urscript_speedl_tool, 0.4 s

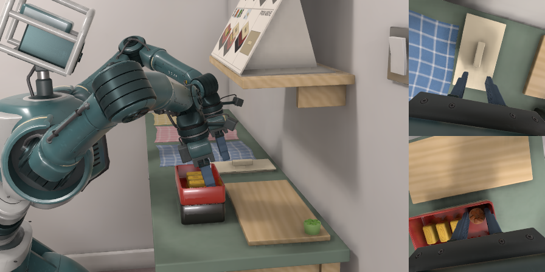R 5 407 1147, 25 97 4, 13 0 -99, 34. L 47 431 1497, 25 97 3, 12 0 -99, 39. Base. Camera 1281, -1 24 97, 100 2 0

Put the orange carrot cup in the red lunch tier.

speedl(in_tool([0.001, -0.003, 0.000, 0.00, 0.00, 0.00]), a=5) # right
rq_move(140) # right
speedl(in_tool([0.000, 0.000, 0.000, 0.00, 0.00, 0.00]), a=5) # left
rq_move(164) # left
set_base([0.000, 0.000, 0.000])
